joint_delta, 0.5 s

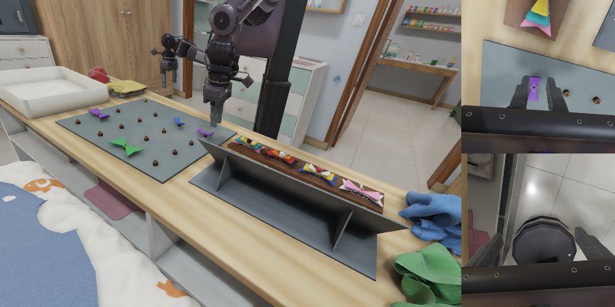R joints 5 0 -19 107 5 -112 29, 442 -110 805, 0 0 -100, -26 -96 0, 110. L joints 31 131 -75 135 -42 2 78, 176 462 859, -1 0 -100, 39 92 0, 25. Torso joints 697. Base. Camera 184 1130 1157, -9 -84 -53, -99 3 12

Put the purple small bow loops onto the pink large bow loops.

R499500500501500500500500 L493437575501441484576500 B500500500
